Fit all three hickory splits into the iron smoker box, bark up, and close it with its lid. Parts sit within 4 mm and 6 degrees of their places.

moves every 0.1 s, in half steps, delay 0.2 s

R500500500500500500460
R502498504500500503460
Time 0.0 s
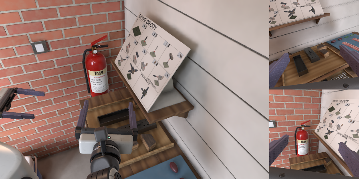C540 R483606358493511599599511506128e514669285 L397651401598517504504504400128e293697367

R507496511501498508460
R513494522500498518500
R515490531501498527460
R515492541501498533472
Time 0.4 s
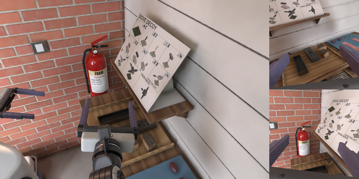C540 R484605359491510599598516507113e514669285 L397651401598517504504504400128e293697367

R513498550499498536500
R508508559495498537500
R503518565495498537500
R496530573493500536500
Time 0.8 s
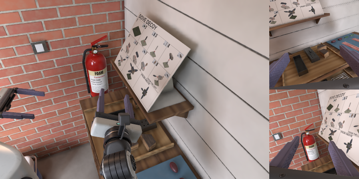C540 R487604369487509599591540508074e514669285 L397651401598517504504504400128e293697367

R489542582489502535500
R480552585487502531500
R473558585485502527500
R469564581485504521500e511472517
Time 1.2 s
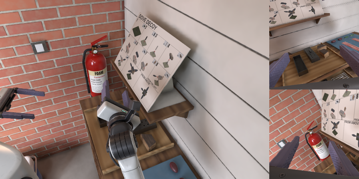C540 R486612386485513598577564504074e514668285 L397651401598517505504504400128e293697367

R465568578485504518500e507484538
R462570576484504516500e500504562
R462572573484504513500
R461576571482504509500
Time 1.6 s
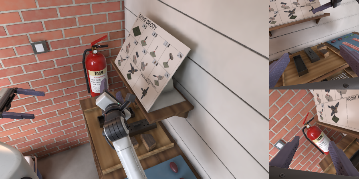C540 R479626404484522596566575494074e516663289 L397651401598517505504504400128e293697367

R460578569482504506500
R460580566482504503500
R464582564482504500500
R467584564483506499500
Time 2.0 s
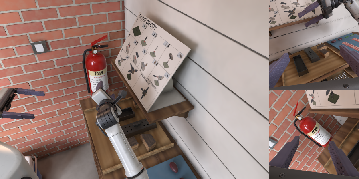C540 R471643419485533593560578482074e513668306 L397651401598517505504504400128e293697367

R470586561483506496500
R477588559481504492500
R484590560481504489500
R492592559483506486500
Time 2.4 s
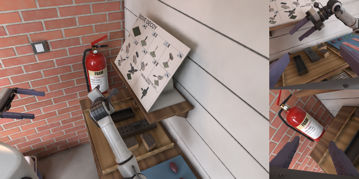C540 R463662433490546588561573469074e505674321 L397651401598517505504504400128e293697367

R503594558483506483500
R519590558482506477500
R535586558484506473500
R552578557485504471500
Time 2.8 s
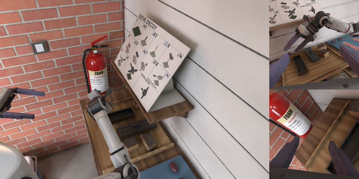C540 R463682446499559581567560457074e497677332 L397651401598517505504504400128e293697367

R567568554487504468500
R581556553489504467500
R591544550491502467500
R599530550494502466500e491468529
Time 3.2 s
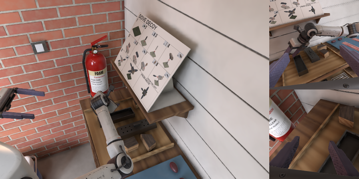C540 R475699459516566574577538449074e491675341 L397651401598517505504504400128e293697367

R602520547496502465500e497452531
R599506544497500466500e497442531
R594498540499500470500e491446532
R579494530499500476500e488456527
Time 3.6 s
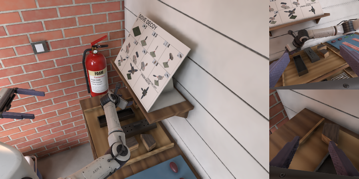C540 R495705469534563570583514447074e488667348 L397651401598517505504504400128e293697368

R556492521500500484500e487474518
R532492511499500492500e491484511
R512496505e496492505
Re499498502
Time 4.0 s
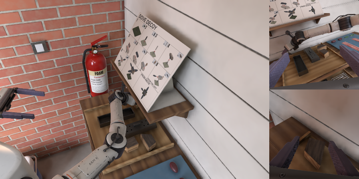C540 R510704475543558569585500447074e485658354 L397651401598517504504504400128e293697367

hold
hold
R502506501
R505516504
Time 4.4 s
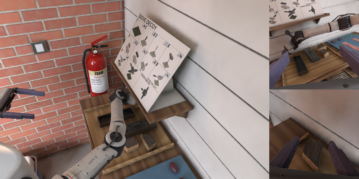C540 R511704476544558569585500447074e484657354 L397651401598517504504504400128e293697368

R506526508
R507534511
R505532510e474502512
R505522507503500500469e484498510
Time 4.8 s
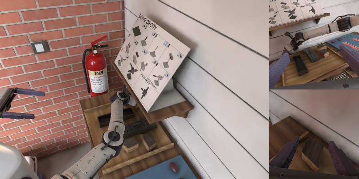C540 R512708477544558569585500447074e482658355 L397651401598517504504504400128e293697368

R505510504
R500508503500500500500
hold
hold
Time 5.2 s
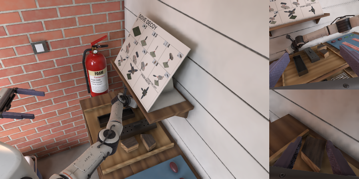C540 R513712478544557570585500447053e478659358 L397651401598517504504504400128e293697367

hold
R500486497
R498468496500502500490
R495452488500510500500
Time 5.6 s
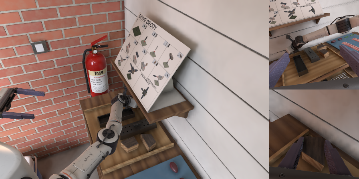C540 R513712478544557570585500447051e477659358 L397651401598517504504504400128e293697367

R485450474500518500500e526474491
R477464462500526500500e518470497
R473484451500532500500e506472502
R471492447500536500500e492472509
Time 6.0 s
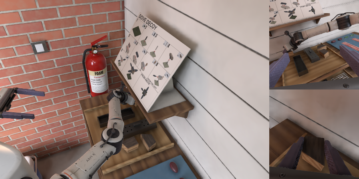C540 R510703474550557565579500439051e483655356 L397651401598517504504504400128e293697367

R471494444500538500500e481474516
R467494443500540500500e470476520
R468496444500538500500e466482521
R473496451500534500500
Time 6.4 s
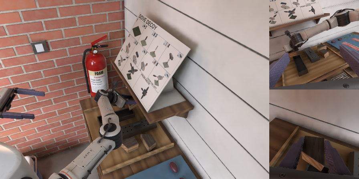C540 R504701462566557550560501420051e482649358 L397651401598517504504504400128e293697367

R478498461500528500500
R485506474500518500500
R493514486500510500500
R497512495
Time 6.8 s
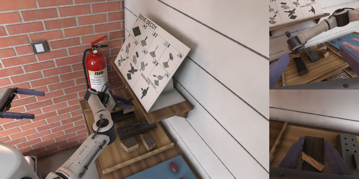C540 R499701453575557534540501409051e476647361 L397651401598517504504504400128e293697367

hold
R500500500
hold
R500502500
R500510500
R500520500
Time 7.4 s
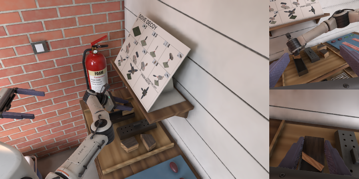C540 R498703452576557532538501407051e474648362 L397651401598517504504504400128e293697367

R500524500
R500524500
R500524500
R500522500
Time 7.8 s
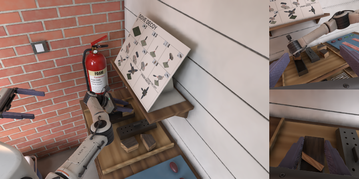C540 R498706452576557532538501407051e473650362 L397651401598517504504504400128e293697367

R500512500
hold
hold
hold
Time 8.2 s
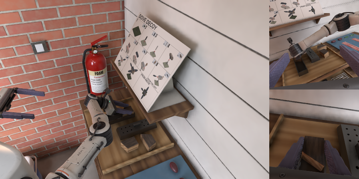C540 R498710452576557532538501407051e472652362 L397651401598517504504504400128e293697367

R500502500500500500519
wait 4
R500500500
hold
hold
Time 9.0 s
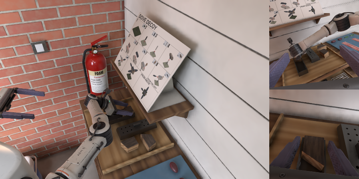C540 R498711452576557532538501408070e472653362 L397651401598517504504504400128e293697367

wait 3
R500498500e504518493
R497484497e511514491
R495472493500498500500e521498491
R496462486500492500500e545482481
R499464473499484502500e568480469
